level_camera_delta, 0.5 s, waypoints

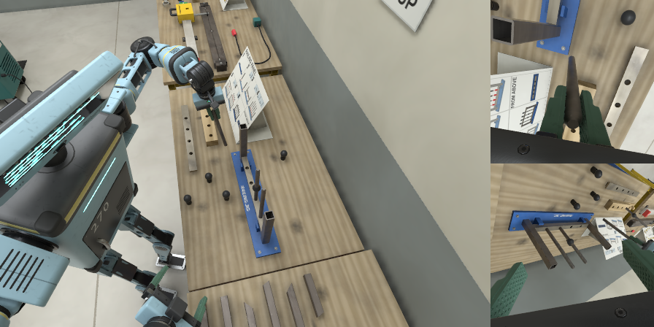R -146 707 131, 13 65 75, -77 -42 49, 110. L -118 798 785, 16 99 3, -96 16 -22, 16. Base. Camera 1088, 0 82 57, 100 0 0

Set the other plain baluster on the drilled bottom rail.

R500500500 L581505399501500495484 B500500500
